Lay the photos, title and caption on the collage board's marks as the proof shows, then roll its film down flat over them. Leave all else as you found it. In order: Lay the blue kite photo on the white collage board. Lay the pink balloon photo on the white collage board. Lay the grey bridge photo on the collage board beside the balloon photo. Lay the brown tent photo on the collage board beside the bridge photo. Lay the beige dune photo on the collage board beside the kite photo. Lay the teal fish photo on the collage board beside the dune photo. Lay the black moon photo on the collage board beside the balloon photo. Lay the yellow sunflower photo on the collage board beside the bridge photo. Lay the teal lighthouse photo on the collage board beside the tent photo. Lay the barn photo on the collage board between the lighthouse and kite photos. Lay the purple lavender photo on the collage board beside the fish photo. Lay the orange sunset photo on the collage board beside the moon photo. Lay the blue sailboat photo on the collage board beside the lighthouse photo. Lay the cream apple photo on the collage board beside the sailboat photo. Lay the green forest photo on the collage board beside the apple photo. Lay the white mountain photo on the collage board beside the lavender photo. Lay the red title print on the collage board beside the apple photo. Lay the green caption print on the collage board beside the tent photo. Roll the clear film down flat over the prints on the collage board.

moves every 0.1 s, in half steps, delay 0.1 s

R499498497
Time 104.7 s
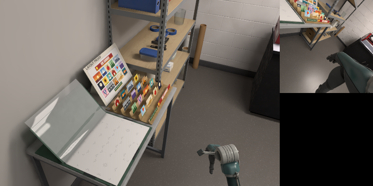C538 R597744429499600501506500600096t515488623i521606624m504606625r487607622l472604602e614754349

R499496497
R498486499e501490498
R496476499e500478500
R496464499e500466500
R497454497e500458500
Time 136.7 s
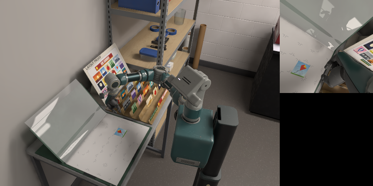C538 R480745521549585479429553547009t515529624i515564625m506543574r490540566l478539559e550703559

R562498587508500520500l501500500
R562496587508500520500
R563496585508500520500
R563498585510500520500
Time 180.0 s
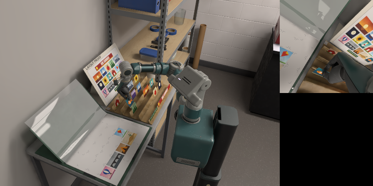C538 R493738535550584479430553547000t515539624i517551625m507544566r490541559l478541553e563698562

R527542397486500470500e452492493
R525550403488500473500e451494488
R522556419490500478500e456508488
R518564437492500480500
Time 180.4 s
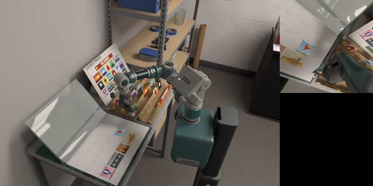C538 R499745514565570472442570541000t515539624i517551625m507544566r490541559l478541553e553698560

R510560461
R506550481
R505530491
R503510497500500500500
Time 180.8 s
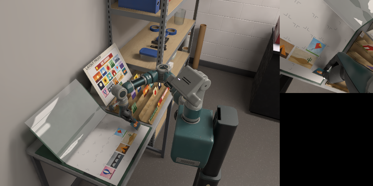C538 R501757505571563470449577539000t515539624i517551625m507544566r490541559l478541553e547703558

R501500498
hold
R501500498
R499506497
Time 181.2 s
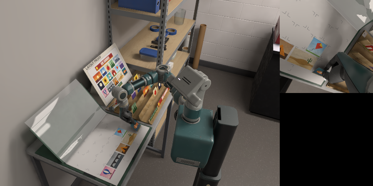C538 R501758505572563470449577539000t515539624i517551625m507544566r490541559l478541553e547703558

R498514499500498500500
hold
R501504498
hold
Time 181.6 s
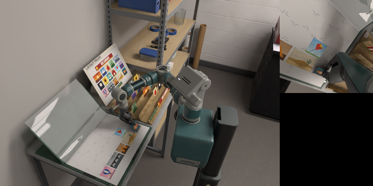C538 R501761505572563470448577538000t515539624i517551625m507544566r490541559l478541553e547704558

hold
Rt500502499i500498499
Rt499500500i500499500
Rt500499500i500501500
Rt500498500i500502500
Rt501498500i500502500
Rt500497500i499503500
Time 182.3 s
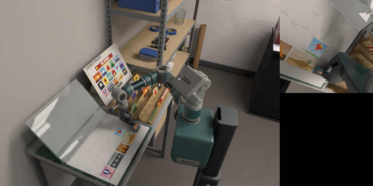C538 R501761505572563470448577538000t515537624i517552625m507544566r490541559l478541553e547704558

Rt500492500i498510500m500500502r500500502l500500502
Rt500494500i499510500
Rm500500502
Rm500500502r500500502l500500502
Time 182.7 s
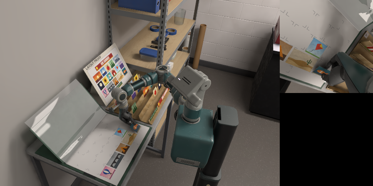C538 R501760505572563470448577538007t515531624i516561625m507544568r490541561l478541555e547704558

Rm500500502
Rm500500502r500500502
R481490506502500507500m500500502r500500502l500500502
R446476523508500520500m500500502
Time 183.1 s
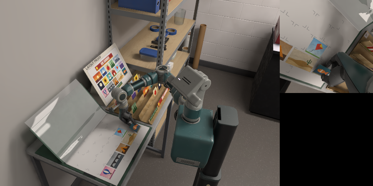C538 R501760505572563470448577538008t515530624i516563625m507544570r490541563l478541557e547704558

R444454537510500526500m500500502r499500502
R482430543511500525500m499500502r500499502l501498502
R524426556508500520500m499500502r500500502l501499500
R546446572507500517500m500500502r500500501l501499500
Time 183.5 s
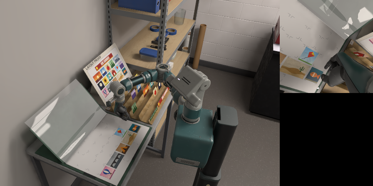C538 R492752512562575474438566542009t515530624i516563625m507543572r490541565l478540559e549701559

R553472584506500514500l500499500
R555488591506500514500i499500500m500500501l500500501
R554496593506500513500l500500501
R556496594506500513500
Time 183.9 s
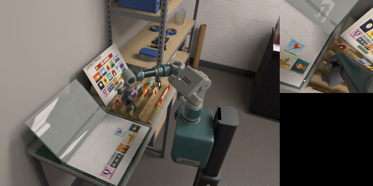C538 R503745532551583478430555545009t515530624i515563625m506543574r490540566l479539559e575697562

R554498593506500513500
R556498594506500514500
R556498594506500514500
R556496594506500513500
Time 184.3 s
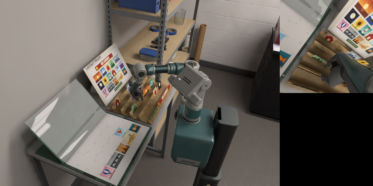C538 R512745549544588481426548547009t515530624i515564625m506543574r490540566l479539560e591696560

R554498593506500513500e578502475
R554498593506500514500e569508474
R554498593506502514500e561508474
R556498594506502514500
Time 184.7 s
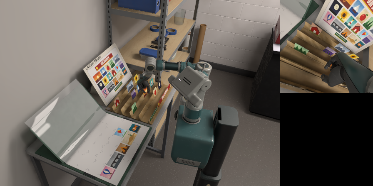C538 R523745569536592485422538549009t515530624i515564625m506543574r490540566l479539560e608696555

R557500592506500513500
R557498592506500513500
R554498593506500513500
R554498593506500514500e520510490
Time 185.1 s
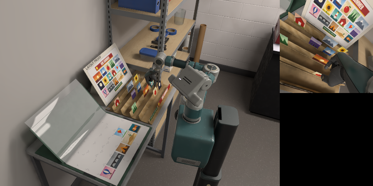C538 R536745592525596488418528551009t515530624i515564625m506543574r490540566l479539560e618696549

R551510584506500513500e515514492
R544532567505500510500
R533546542504500506500
R518546516
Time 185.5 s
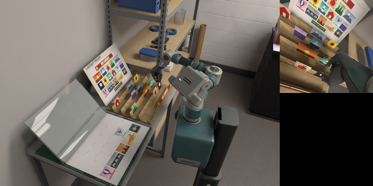C538 R545749608517598491416519551009t515530624i515564625m506543574r490540566l479539560e621698548

R506534500
hold
hold
hold
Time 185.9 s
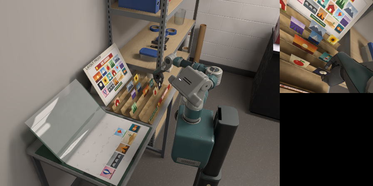C538 R547755609517598492416518551009t515530624i515564625m506543574r490540566l479539560e621698547

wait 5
Rt500505500i501495500
hold
Ri501495500
Rt500504500i500495500
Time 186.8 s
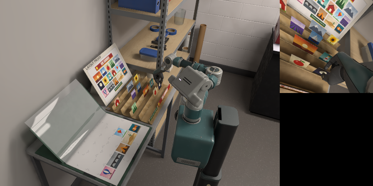C538 R547755609517598492416518551003t515534624i516559625m506543574r490540566l479539560e621698547

Rt500504500i500495500
Rt500504500i500495500
Rt500504500i501495500
Rt500504500i501496500
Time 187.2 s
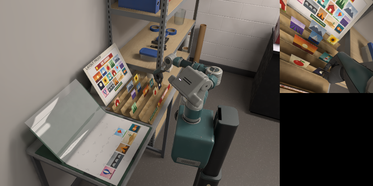C538 R547755609517598492416518551000t515539624i516554626m506543574r490540566l479539560e621698547

R499486496t500504500
R500464494t500503499i500495499l500500499
R501434490t501505498i501493498m500500497r500500497l500500497
R501410484e501502498
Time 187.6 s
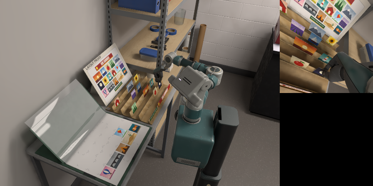C538 R547750609517598492416518551000t515540625i516552626m506543574r490540566l479539559e622698547

R487416462499500497500t500507498i501493498m500500497r500500497
R465448432496500494500t500507498m500500497r500500497l501501498
R447482409495500490500m500500497l501501498
R440496401495500488500t501507498m500500497r500500497l501501498
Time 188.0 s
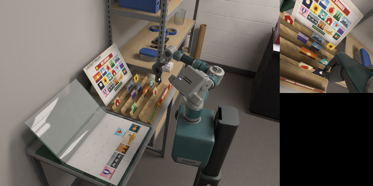C538 R543737599519598491417521551000t515540624i517551625m506543570r490540562l479540556e622697547

R440502399495500488500
R440502399495500490500m500501498r500501498l500500498e468500521
R440502399493500489500e458502524
R442500401495500490500e452498526
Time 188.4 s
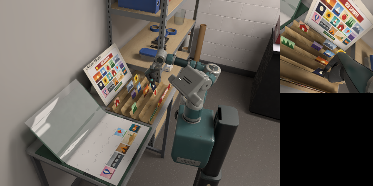C538 R529737576528595488419530550000t515540625i517551626m506544567r490541559l479540553e615695551

R442502399495500488500e442500530
R442500399495500490500
R440500399495500490500
R442502399495500490500
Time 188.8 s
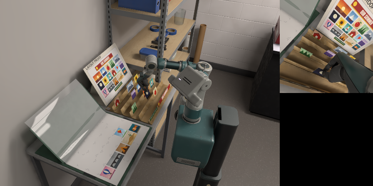C538 R519737558534593485421537550000t515540625i517551626m506544567r490541559l479540553e606695556

R443502397494500487500
R445502398494500487500
R442502399495500490500
R444504400495500490500e389504511
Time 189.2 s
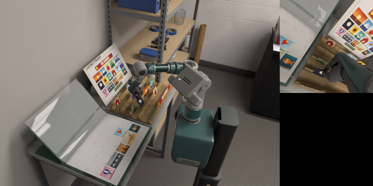C538 R507738537542589482425545548000t515540625i517551626m506544567r490541559l479540553e586696561

R445504398495500490500e386502501
R445506398495500490500e385502492
R445510398495500490500e383504483
R447512399495500490500
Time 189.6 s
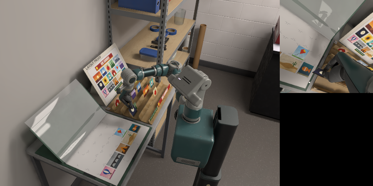C538 R496739517548585479429552547000t515540625i517551626m506544567r490541559l479540553e562697562

R447514399495500490500
R447514399497500491500
R447514399497500491500
R447514399495500490500
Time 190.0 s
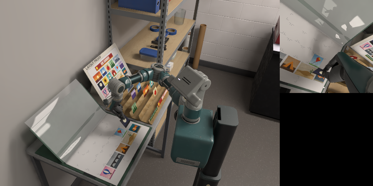C538 R483742493555580476433560545000t515540625i517551626m506544567r490541559l479540553e532699552

R448514399495500490500e408506439
R448514401495500490500
R447514399495502490500
R447516399495502490500e423490420
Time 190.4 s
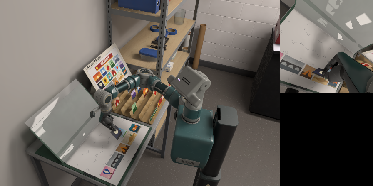C538 R472745473562574473439567542000t515540625i517551626m506544567r490541559l479540553e513701537

R447516399497500491500e427484413
R446512401496500492500e436494412
R448516399494500492500e439512403
R446512401494500492500e445508396
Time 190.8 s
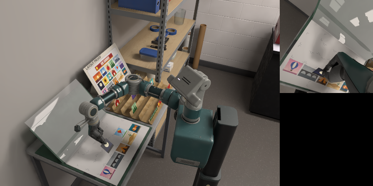C538 R460748452567568471444572540000t515540625i517551626m506544567r490541559l479540553e498700518

R450518406496500492500e454514395
R457530417496502492500e464516402
R471540440497502495500e478524426
R485546468e489524456
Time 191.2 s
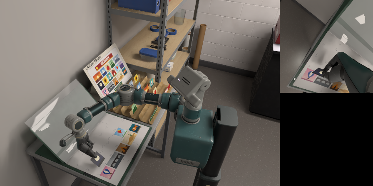C538 R451754435571563469449577538000t515540625i517551626m506544567r490541559l479540553e491703499

R495536488e497518482
R501518498e498512493
R503504499500500500500
hold
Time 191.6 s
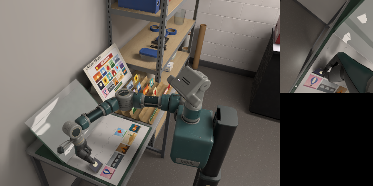C538 R450758434571563469449577538000t515540625i517551626m506544567r490541559l479540553e490705497

hold
R505506497
R509512497499498502500t502508497i501495498
R509510497
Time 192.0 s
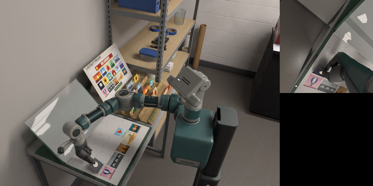C538 R451760434571563469448577538000t515540624i517551626m506544567r490541559l479540553e491706497

hold
hold
hold
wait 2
R503500499
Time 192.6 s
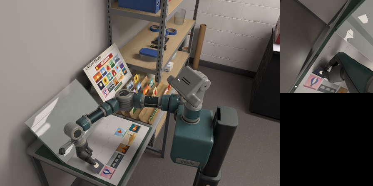C538 R452760434571563469448577538000t516541624i517552626m506544567r490541559l479540553e491707497

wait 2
R500498500497498501500
R496498499496496501500
R496500499497496501500
hold
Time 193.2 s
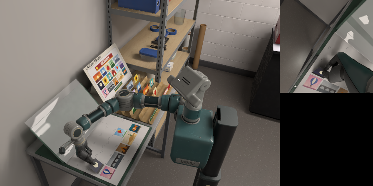C538 R451760434572563469447577535000t516541624i517552626m506544567r490541559l479540553e491707498

hold
R503500499
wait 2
Rt500503499i500496499
Rt500499500i500499500
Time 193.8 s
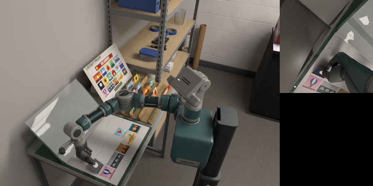C538 R451760434571563470447577535000t516541624i517552626m506544567r490541559l479540553e491707497

Ri500501500
Rt500499500i500502500
Rt501499500i500503500
Rt500498500i499505500
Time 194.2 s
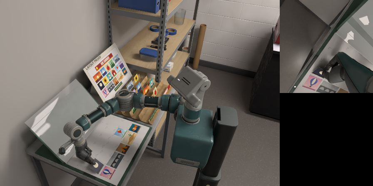C538 R451760434571563470447577535000t515539624i517552626m506544567r490541559l479540553e491707498

Rt500491500i498515500m500499503r500500502l500500502
Rt500489499i498520499m500499505r500499505l500500503
Rt500493500i499513499m500500506
Rt500498500i500503499m500500502r500499504l500500503
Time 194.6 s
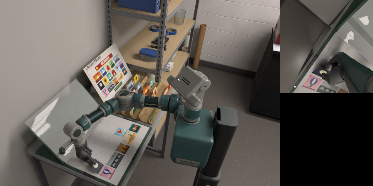C538 R451760434571563470447577535006t515532624i515562626m506544569r490541561l478540555e491707498

Ri500496500m500500502
Rm500500502r500500502
Rl500500501
hold
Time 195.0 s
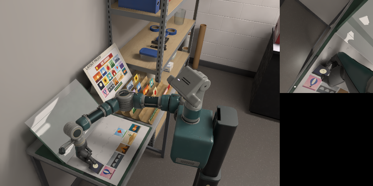C538 R451760434571563470447577535010t515529624i515565625m506543573r490540565l478540558e491707498

R481490506502500507500
R446476525508500520500l500499501
R445452539512500527500
R485426548511500525500e509444545
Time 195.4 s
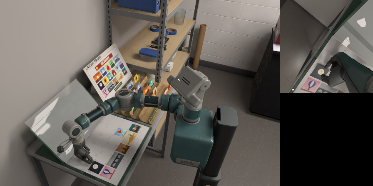C538 R444757437566570472440571538009t515529624i515564625m506544574r490540566l478540559e490702497

R521426564508500520500l501500501
R538448584506500513500
R538476598505500510500
R536490604504500508500
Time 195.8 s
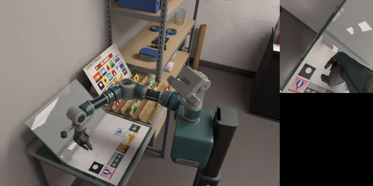C538 R446746450557579476432561541009t515529624i515564625m506544574r490540566l479539560e495695511

R535496606502500507500e557494592
R536498604503500505500
R536498604504500506500
R536498604504500506500
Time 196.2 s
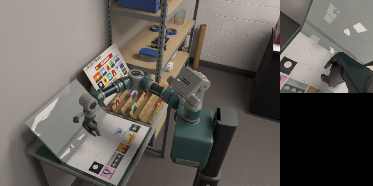C538 R453745472552582477429556543009t515529624i515564625m506544574r490540566l479539560e506694530

R536500604504500508500
R535500606504500508500e574500564
R535498606504500508500e578496559
R536498604504500506500e580498553
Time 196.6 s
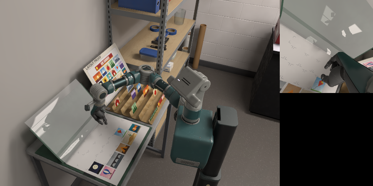C538 R460745494547586479426551544009t515529624i515564625m506544574r490540566l479539560e521695545

R536500604504500506500e579502547
R536498604504502508500
R537498607504502508500
R538498605504500508500
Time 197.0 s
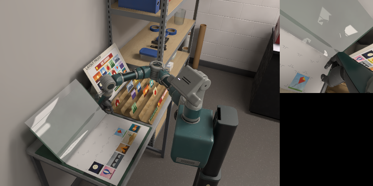C538 R467745517543588481424546546009t515529624i515564625m506544574r490540566l479539560e538695555

R536498604504500508500
R534498603504500508500
R535498606504500508500
R535498606504500508500
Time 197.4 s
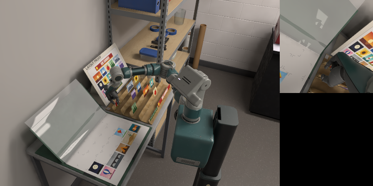C538 R474745539538591483422541547009t515529624i515564625m506544574r490540566l479539560e554696560

R538498605504502508500
R536498604504502508500
R536498604506500508500
R536498604506500508500
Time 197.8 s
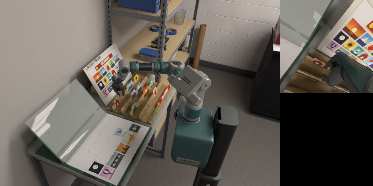C538 R481745561533593485420536548009t515529624i515564625m506544574r490540566l479539560e567697562

R536498604504500508500
R535498606504502508500
R536498604504502508500
R538498605506500508500
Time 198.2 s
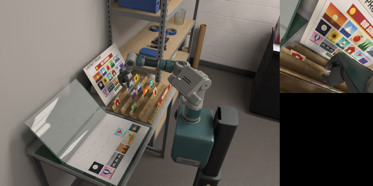C538 R487745584528595487419530549009t515529624i515564625m506544574r490540566l479539560e575697562

R538498605506500508500
R536498604504500508500
R536498604504502508500
R536498604506502508500
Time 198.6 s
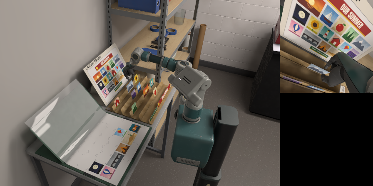C538 R495745606523597489417525550009t515529624i515564625m506544574r490540566l479539560e578697562

R535510593506500508500
R532532576504500506500
R524546548503500503500e479502501
R515546518
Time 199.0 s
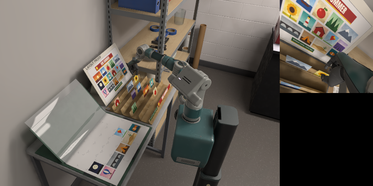C538 R502750628518598492416519551009t515530624i515564625m506544574r490540566l479539560e572698562

R508530501
R506516496
hold
R501498496
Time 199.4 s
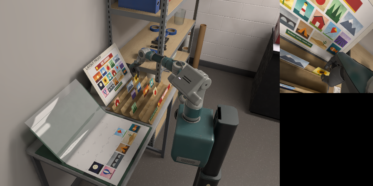C538 R503756629517598492416519551009t515530624i515564625m506544574r490540566l479539560e573699562

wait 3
R502496494
hold
R502496494
hold
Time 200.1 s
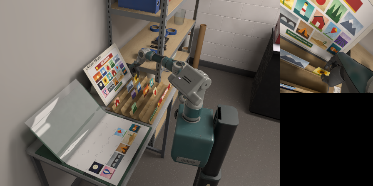C538 R503755629517598492416519551009t515529624i515564625m506544574r490540566l479539560e573698562

hold
Rt500502500i500498500
Rt500504500i500496500
Rt500504500i500496500
Rt500504500i501496500
Rt500504500i501495500
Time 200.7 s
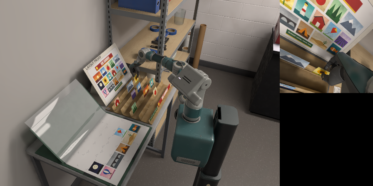C538 R503755629517598492416519551003t515534624i516560625m506544574r490540566l479539560e573698562

Rt500504500
Rt500504500i500495500
Rt499504500i500495500
Rt499504500i500495500
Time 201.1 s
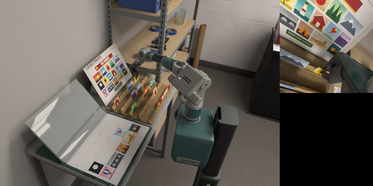C538 R503755629517598492416519551000t516538624i516555626m506544574r490540566l479539560e573698562

Rt500504500
R503494497t500501499
R504474495t501505498i501494498m500500499r500500499l500500499
R504448493m500500497r500500497l500500497
